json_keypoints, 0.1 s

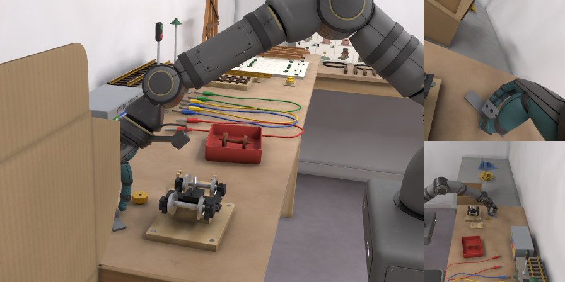R 595 183 17, 0 0 -100, 69 72 0, 37, tips 12 14 105, 18 64 105, 4 64 105. Base. Camera 274 865 404, 21 -92 -34, -97 -23 5
{"arm": {"points": [594.4, 183.5, 137.1, 574.8, 162.4, 17.2, 614.5, 203.9, 17.1], "thumb": [12.3, 14.3, 104.8], "index": [17.7, 64.4, 105.3], "middle": [3.8, 64.2, 105.1]}, "base": [0.0, 0.0, 0.000]}

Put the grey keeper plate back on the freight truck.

{"arm": {"points": [594.2, 183.1, 134.9, 574.6, 162.0, 14.9, 614.3, 203.4, 14.8], "thumb": [12.4, 14.2, 104.8], "index": [17.7, 64.1, 105.4], "middle": [3.8, 64.3, 105.1]}, "base": [-0.1, 0.1, 0.000]}
